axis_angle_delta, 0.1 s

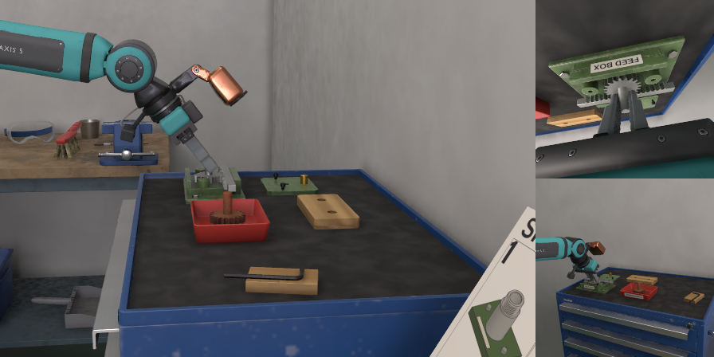R 707 -83 1015, 60 -4 -80, 6 100 0, 13. Camera 494 -1310 1277, 25 94 -23, 97 -25 1

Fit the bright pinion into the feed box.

position: 0.0 0.0 -0.1; rotation: 0.42 0.91 0.02 0.5; gripper: 0.0
